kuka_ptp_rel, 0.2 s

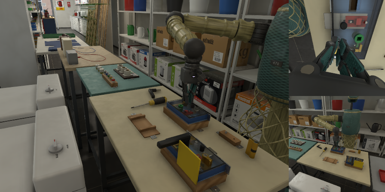R joints 99 35 76 109 94 81 -3, 684 -54 79, -1 -2 -100, 97 -25 -1, 8. Torso joints 638. Camera 1216 625 452, -38 -83 -40, -91 41 2

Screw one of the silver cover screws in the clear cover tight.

PTP_REL {A1 -0.17, A2 -0.03, A3 -0.10, A4 0.42, A5 -0.05, A6 -0.48, A7 21.76}
GRIP(0.0)
SET_torso({t1 2.8})
